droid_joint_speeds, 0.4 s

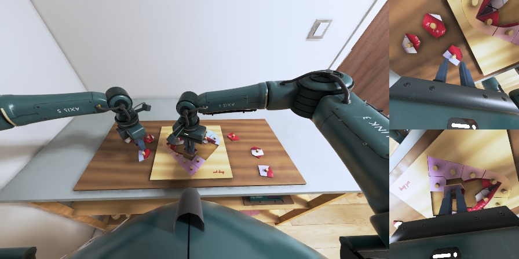R joints 93 12 -105 91 -87 76 -78, 435 6 71, 0 0 -100, 39 92 0, 11. L joints 95 47 -105 105 -90 78 12, 449 209 82, 0 0 -100, -71 -71 0, 27. Torso joints 363. Base. Camera 111 -2 494, 71 -2 -70, -3 -100 0

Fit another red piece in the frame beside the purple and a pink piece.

[-0.04, -0.04, -0.02, -0.04, -0.03, -0.03, 0.00, 1.00, -0.05, 0.00, -0.02, -0.02, -0.04, -0.05, -0.01, 0.76, 0.000, 0.000, 0.000, 0.000]
